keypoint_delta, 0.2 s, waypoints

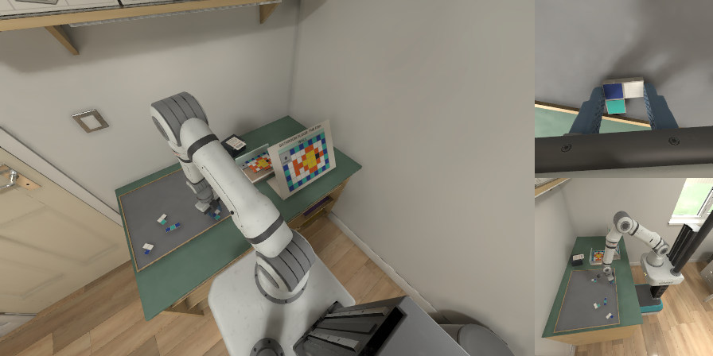R -258 801 425, 12 99 -8, 56 0 83, 43. Base. Head -36 51. Camera 827, 0 78 63, 100 0 0

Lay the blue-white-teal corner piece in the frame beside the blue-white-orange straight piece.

R500495502503499503498499495 B500500500
